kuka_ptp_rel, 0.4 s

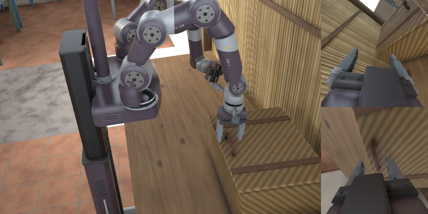R joints 12 26 34 105 -1 19 -97, 369 -254 235, -7 1 -100, 100 -7 -7, 66. L joints 19 56 43 75 -86 -86 -61, 479 99 268, 40 -91 -6, -37 -10 -92, 94. Torso joints 893. Base. Camera 29 -1181 1011, 9 83 -54, 99 -15 -8

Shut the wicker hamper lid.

R: PTP_REL {A1 0.04, A2 -6.92, A3 -2.95, A4 3.63, A5 0.17, A6 6.14, A7 -0.21}
R: GRIP(76.3)
L: PTP_REL {A1 6.80, A2 -3.80, A3 1.48, A4 3.63, A5 -6.69, A6 -0.63, A7 -1.29}
